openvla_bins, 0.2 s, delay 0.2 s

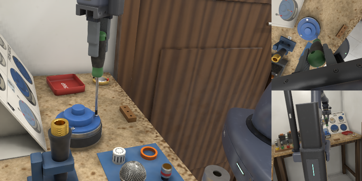R -81 -91 575, -11 90 42, 36 -36 86, 33. Camera 392, 11 -90 -42

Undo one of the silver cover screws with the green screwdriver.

129 128 128 137 50 91 54
